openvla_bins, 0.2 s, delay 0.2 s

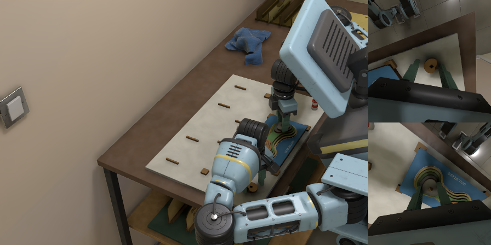R 324 4 1756, 8 76 64, 23 61 -76, 35. L 205 187 1594, 8 76 64, -90 33 -28, 50. Base. Camera 2027, -8 -77 -64

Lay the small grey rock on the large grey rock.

128 128 128 128 128 128 115 128 128 128 128 128 128 28 128 128 128
